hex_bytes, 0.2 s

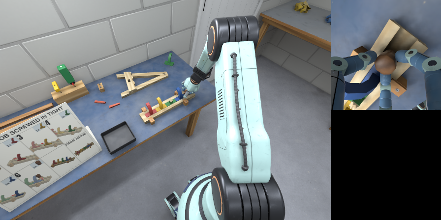R 135 714 642, -19 95 25, 57 31 -76, 31, tips 0 -24 147, 21 12 147, -19 10 146. Base. Camera 760, 0 82 58, 100 0 0

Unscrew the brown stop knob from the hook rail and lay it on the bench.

8067F380382E675371E878008927BA74379278F8C07A279E800800800
